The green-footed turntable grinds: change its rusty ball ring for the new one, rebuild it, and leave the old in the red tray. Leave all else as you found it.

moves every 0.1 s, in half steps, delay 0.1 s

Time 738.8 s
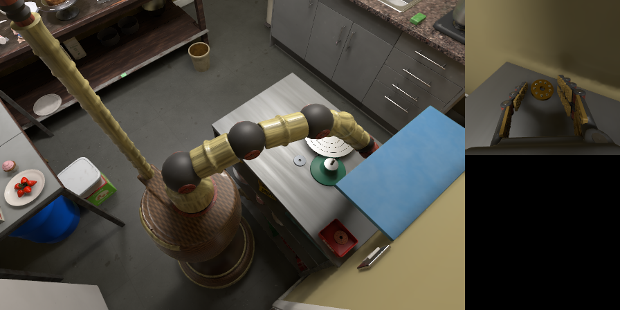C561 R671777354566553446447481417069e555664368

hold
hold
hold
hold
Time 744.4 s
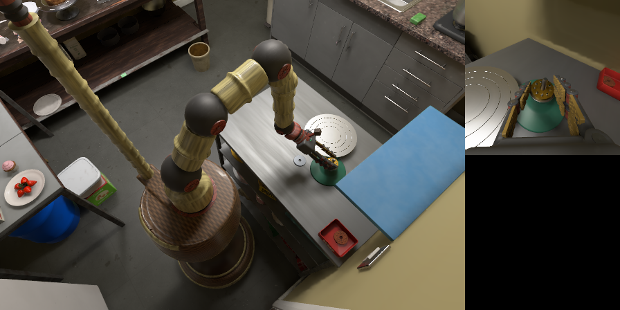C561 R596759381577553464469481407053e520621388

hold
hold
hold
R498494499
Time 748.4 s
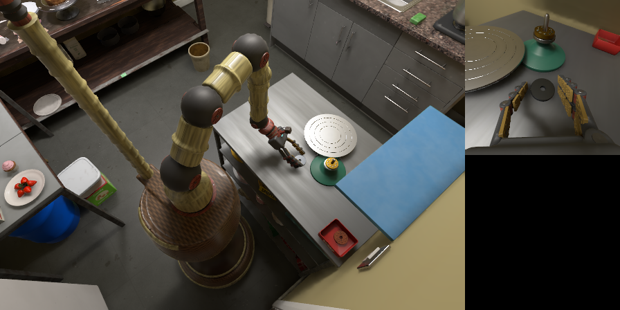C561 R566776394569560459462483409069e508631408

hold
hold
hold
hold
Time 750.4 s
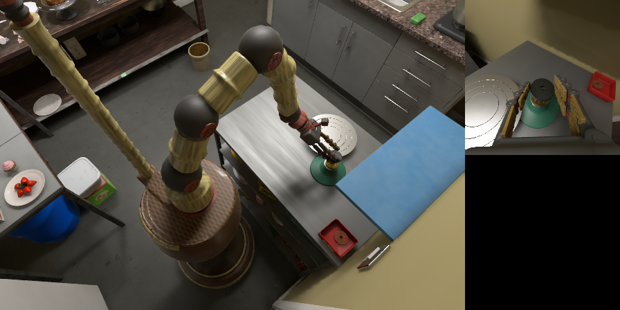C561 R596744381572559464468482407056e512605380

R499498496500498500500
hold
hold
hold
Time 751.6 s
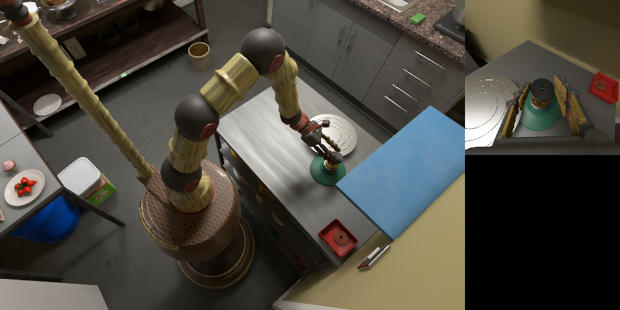C561 R597747381573559465469483406056e514608381

R498520499
R498526499
R498532499
R498530500
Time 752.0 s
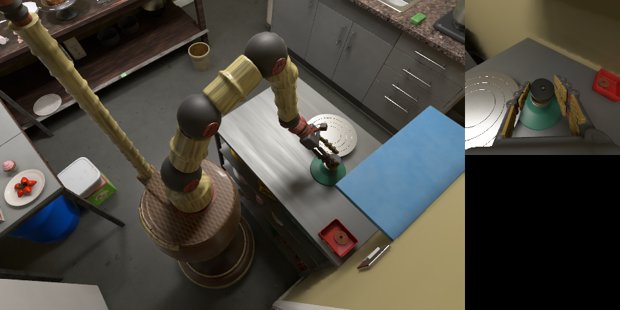C561 R596752381573559465469483406056e516611382

R498520500
R498508500500500500500
hold
hold
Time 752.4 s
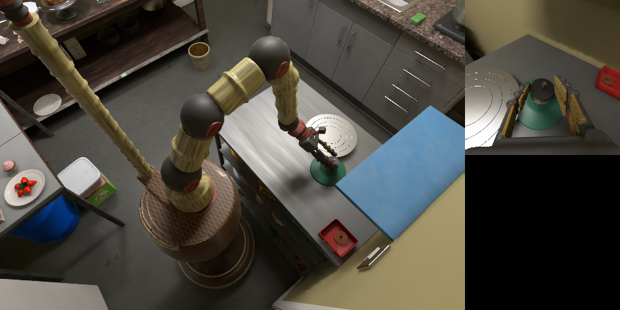C561 R596756381573559465469482407056e518616384

R498496499500500500513
hold
hold
hold
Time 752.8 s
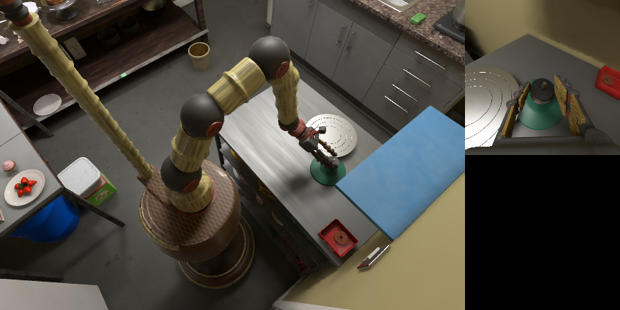C561 R597756381572559465469482407057e518616384

hold
hold
hold
hold
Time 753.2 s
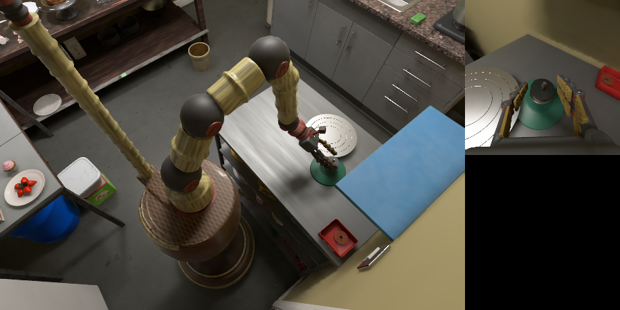C561 R596756381573559465469482407069e518616384

R498494499
R498484499
R497470503
R488456519494498500500
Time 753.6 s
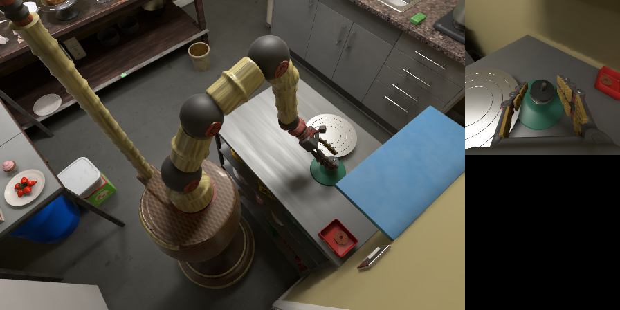C561 R596753381573559465469482407069e517613383

R479450538484494502500
R471466567474492502500
R464492585468490502500
R460508595464490503500
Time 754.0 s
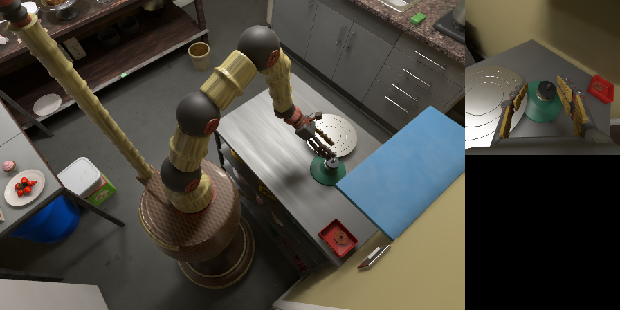C561 R592747391574555460474469409069e512611388

R457510593464488503500
R457508591464488503500
R458508589464488503500
R461508590464488503500
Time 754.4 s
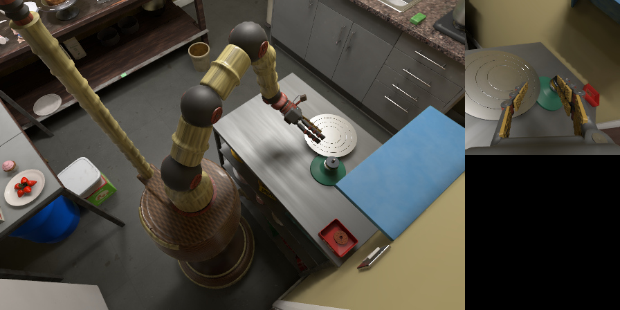C561 R583749412576544453482444419069e505621406

R461510590466488502500
R461510590466488502500
R463508590464488503500
R462508588464488505500
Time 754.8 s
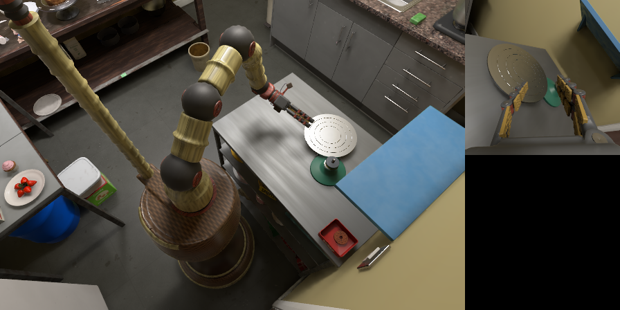C561 R574752432579533448490424436069e498634421

R462508588466488504500
R463508583468488502500
R468506576469488502500
R477502555478492501500
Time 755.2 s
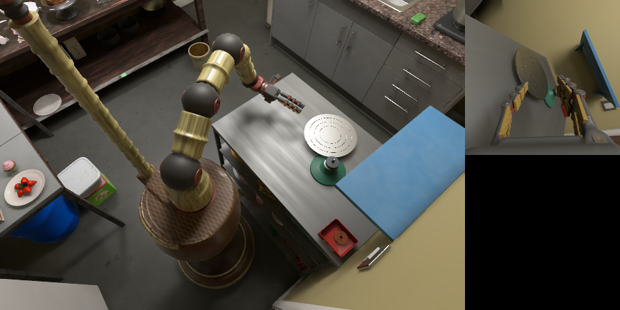C561 R565755453583520448497408460069e488652434

R486500533488494501500
R495498512496496501500
Re503512512
R501496498500500500500
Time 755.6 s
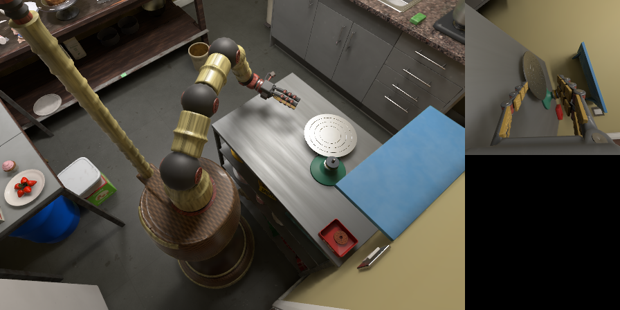C561 R563755458584517449499406466069e486655436

hold
hold
hold
hold
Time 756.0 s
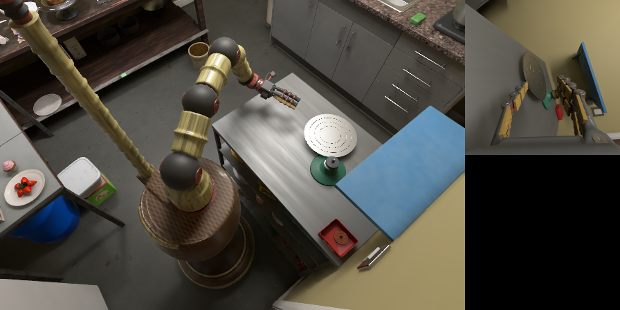C561 R563755458584517449498406466069e486655437

R500496494
R502496493
R502496493
R501496496
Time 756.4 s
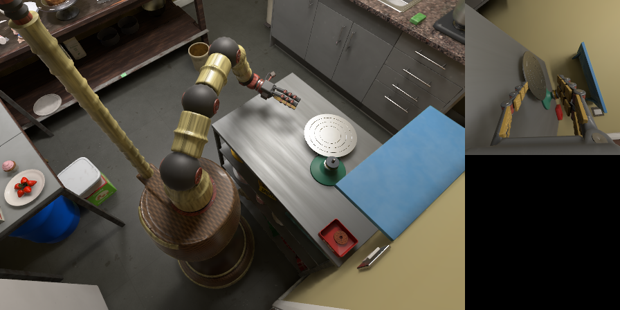C561 R564755458584517449498406466069e486655437

hold
hold
R503506489494498501476
R506516482488498503500
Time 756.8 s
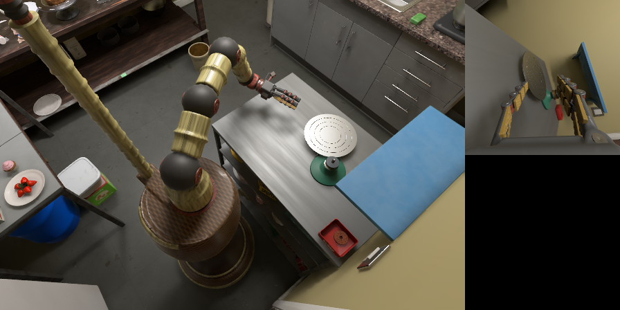C561 R564755458584517449499406466069e486655436

R510528473483498506500
R511532470481498507500
R513534468479496507500
R515534467479496505500
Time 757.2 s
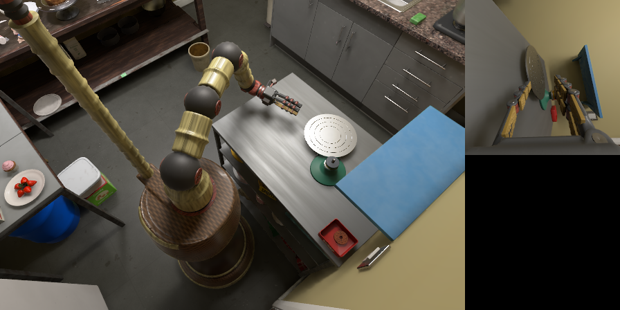C561 R566762452584514448503402479051e488660437

R520532464479496505500
R527530460481498507500
R540520461486498503500
R548512461492498502500
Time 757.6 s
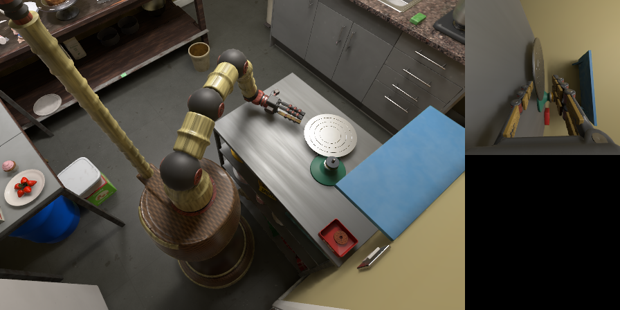C561 R572769444585509448508400495045e495668435

R554506460
R554500462
R551498465
R548498469
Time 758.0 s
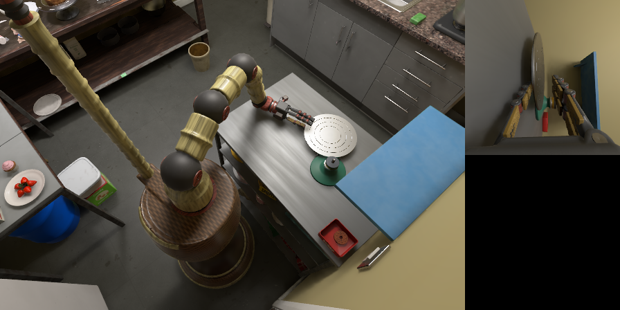C561 R583771437585509448509400496045e501669432

R537498476
R526498481
R514496488
hold
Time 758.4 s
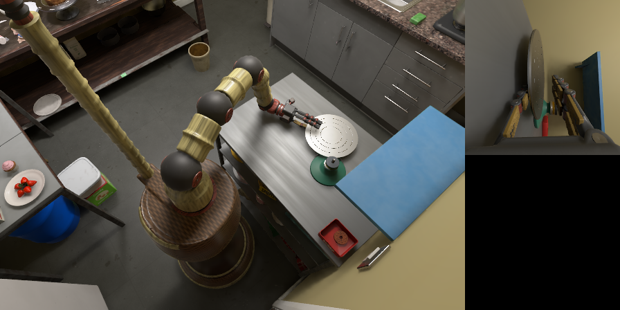C561 R590771433585509448509400496045e507669429

hold
hold
R505498495
R511498493
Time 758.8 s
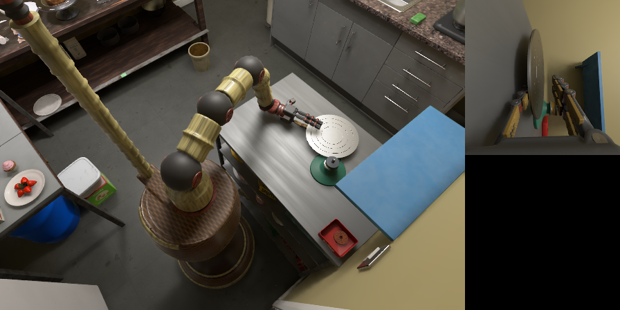C561 R590771433585509448509400496045e507669428

R513498493
R513498493
hold
hold
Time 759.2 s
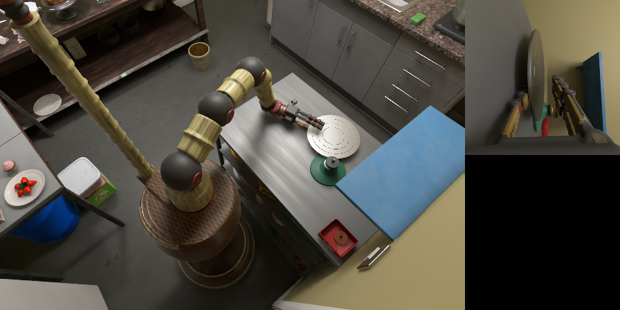C561 R593771432585509448509400496045e509670428

hold
hold
hold
hold
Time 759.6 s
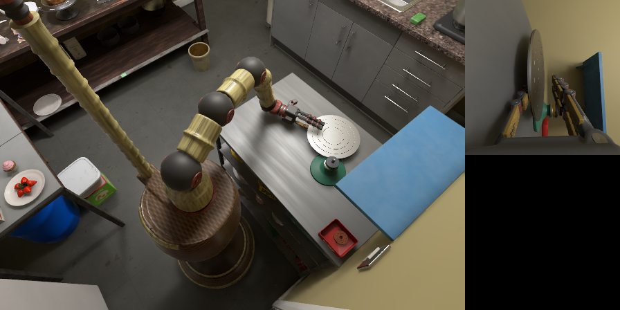C561 R592771432585509448509400496045e509669428

R501496496500500500460
R501496496500500500460
R500496498500500500460
R500496498
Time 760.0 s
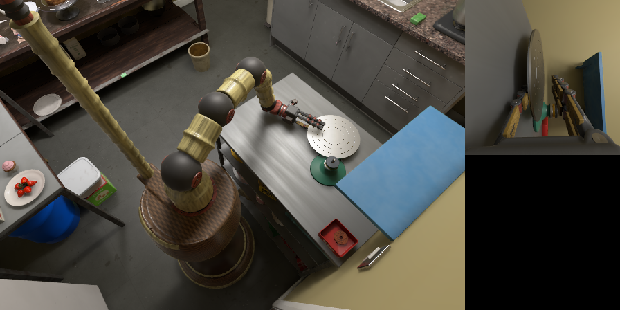C561 R592771432585509448509400496045e509669428

hold
hold
R500496498500500500461
hold
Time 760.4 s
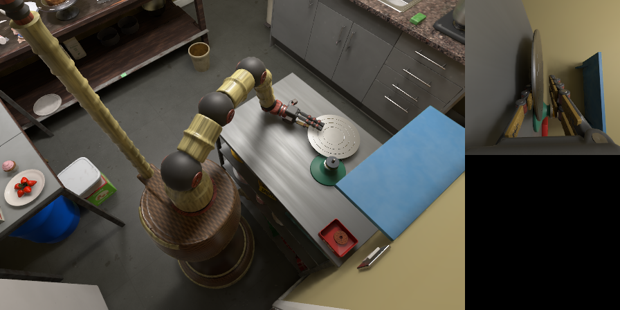C561 R592771432585509448508400497027e509670428

R500496498
hold
hold
hold
